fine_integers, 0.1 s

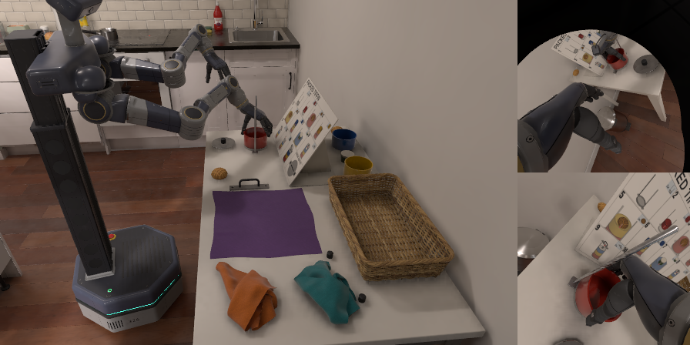R 662 -78 895, -2 -8 -100, 94 -34 1, 96, tips 15 -12 123, 21 103 125, 4 100 126, -12 100 122, -28 96 106. L 559 222 1023, 0 0 -100, -58 82 0, 96, tips 15 12 123, 21 -106 124, 4 -106 125, -13 -107 122, -28 -104 102. Base. Camera 245 -1392 1604, 26 79 -55, 95 -31 0
66177,-7817,89537,25227,17784,-1013,9600,1520,-1249,12284,2070,10308,12503,407,10021,12609,-1153,9995,12228,-2819,9640,10646,55920,22160,102331,9484,-29940,48,9600,1506,1200,12308,2109,-10567,12423,401,-10620,12530,-1253,-10689,12155,-2814,-10438,10222,0,0,0

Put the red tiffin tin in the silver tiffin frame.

66165,-7872,89324,25236,17780,-1033,8463,1484,745,12686,1973,9723,12606,467,9121,12651,-1106,9854,12245,-2819,9638,10649,55906,22170,102333,9484,-29942,37,9600,1506,1200,12308,2109,-10566,12423,401,-10620,12530,-1253,-10689,12155,-2814,-10438,10222,0,0,0
